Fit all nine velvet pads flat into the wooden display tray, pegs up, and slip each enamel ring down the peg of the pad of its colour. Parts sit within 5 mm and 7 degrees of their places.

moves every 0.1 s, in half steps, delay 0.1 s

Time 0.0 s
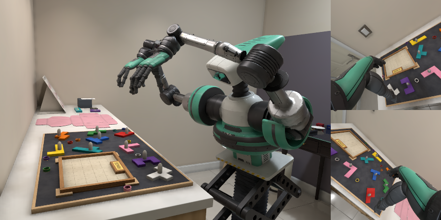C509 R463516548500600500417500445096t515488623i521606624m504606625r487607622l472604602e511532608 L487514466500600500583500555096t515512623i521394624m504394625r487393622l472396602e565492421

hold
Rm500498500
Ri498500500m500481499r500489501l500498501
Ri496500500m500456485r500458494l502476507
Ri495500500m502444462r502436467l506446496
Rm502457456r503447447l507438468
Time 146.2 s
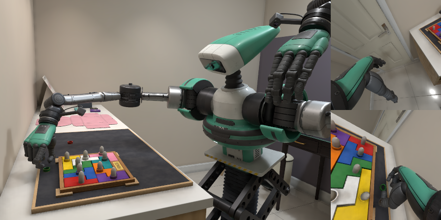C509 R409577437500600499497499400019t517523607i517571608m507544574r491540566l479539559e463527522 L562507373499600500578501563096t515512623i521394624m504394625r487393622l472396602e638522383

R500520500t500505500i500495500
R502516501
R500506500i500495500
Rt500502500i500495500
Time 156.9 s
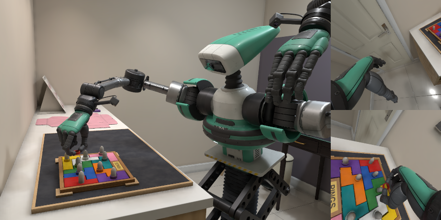C509 R435566435501600500463501407008t518530607i518562608m506544564r490542558l478541552e465511541 L562507373499600500578501563096t515512623i521394624m504394625r487393622l472396602e638522383

R545500404e508484414
R540500415
R534504430
R520508454
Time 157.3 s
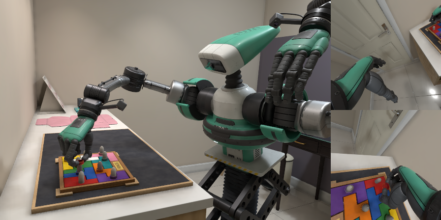C509 R444566416501600500463501407008t518530607i518562608m506544564r490542558l478541552e466509523 L562507372499600500578501563096t515512623i521394624m504394625r487393622l472396602e638521383

R511510476
R503506493
R501502498
hold
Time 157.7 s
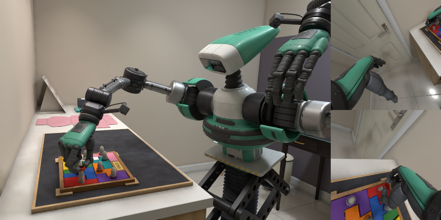C509 R446568411501600500463500407008t518530607i518562608m506544564r490542558l478541552e467510517 L562507373499600500578501563096t515512623i521394624m504394625r487393622l472396602e638521383

hold
R499502502
R499506502
R499514502
R500520500
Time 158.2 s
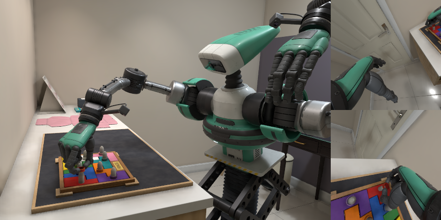C509 R446569411501600500463500407008t518530607i518562608m506544564r490542558l478541552e467510517 L562507373499600500578501563096t515512623i521394624m504394625r487393622l472396602e638521383

R500524500
R500526500
R500526500
R500522500e500504496
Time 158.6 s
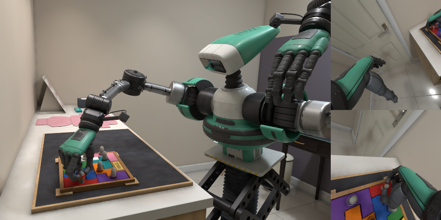C509 R446574411500600500463500407008t518530607i518562608m506544564r490542558l478541552e467512516 L562507373499600500578501563096t515512623i521394624m504394625r487393622l472396602e638521383

R500514500e502496496
R500508500e501498498
hold
hold
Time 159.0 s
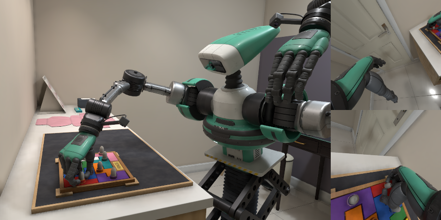C509 R446577411500600500463500407008t518530607i518562608m506544564r490542558l478541552e467512516 L562507373499600500578501563096t515512623i521394624m504394625r487393622l472396602e638522383

hold
Rt500501499i500498499
R500504500t499500500i500499500
Rt500499500i500501500
R500498500t500498500i500502500
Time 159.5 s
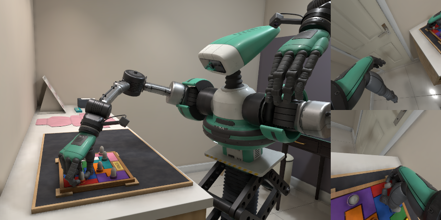C509 R446577411501600500463500407008t518530607i518562608m506544564r490542558l478541552e467512516 L562507373499600500578501563096t515512623i521394624m504394625r487393622l472396602e638522383

R502484501t500497500i500503500
R506464501t500497500i500503500
R523436503t499492501i499509500m500499504r500500502l500499502
R542414510t497488501i498513499m500500506r500500504
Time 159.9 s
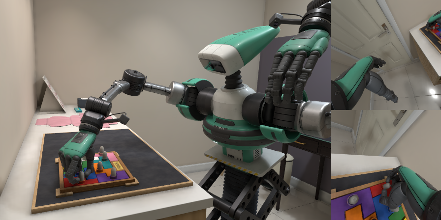C509 R446574411501600500463500407013t518527607i518565608m506544564r490542558l478541552e467511516 L562507372499600500578500563096t515512623i521394624m504394625r487393622l472396602e638522383

R562408514t496485507i497516506m500499507r500499503l501497504e513446525
R578416517t497487510i498514510m500500506l501498503e515446526
R591432521t499492508m500500504r500500502l501498503e515452526
R598446522t499497504m500500503r500500502l500500502e516456523
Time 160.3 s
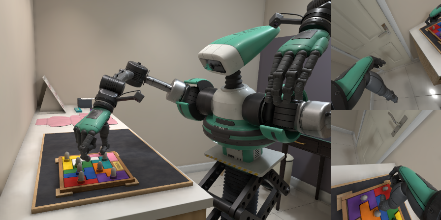C509 R458557414500600500463500407036t514512613i515582614m506543571r490541561l479539556e469502521 L562507373499600500578501563096t515512623i521394624m504394625r487393622l472396602e638522383

R593470522t499499501e515464515
R583490520t501500500r500500502l500500501e511476509
R558498513r500500502l500500502e506486505
R533500508r500500502e504492502
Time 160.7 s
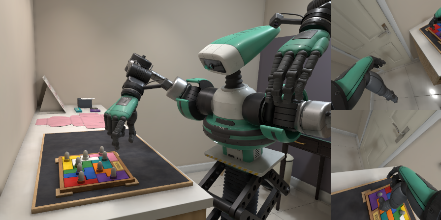C509 R477549418500600500463500407041t514508617i515586618m506543574r490541563l479538558e472494525 L562507373499600500578501563096t515512623i521394624m504394625r487393622l472396602e638522383

R514500504r500500502
Rl500501501
R500500500
hold
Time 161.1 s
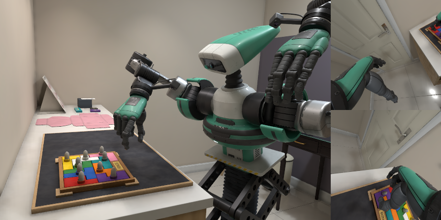C509 R481549419500600500463500407041t515508617i515586618m506543574r490541566l478538560e472493525 L562507373499600500578501563096t515512623i521394624m504394625r487393622l472396602e638521383

hold
hold
hold
hold
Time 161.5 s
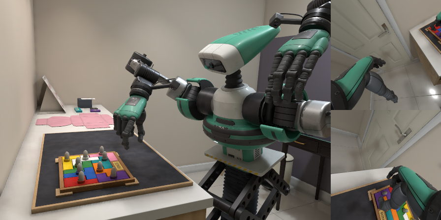C509 R481549419500600500463500407041t515508617i515586618m506543574r490541566l478539560e472493525 L562507373499600500578501563096t515512623i521394624m504394625r487393622l472396602e638521383

hold
hold
hold
hold
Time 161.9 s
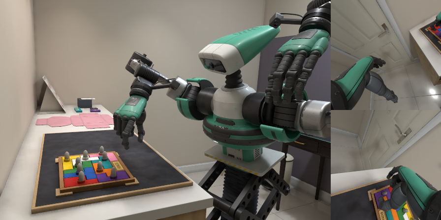C509 R481549419500600500463500407041t515508617i515586618m506543574r490541566l478539560e472493525 L562507373499600500578501563096t515512623i521394624m504394625r487393622l472396602e638521383

done
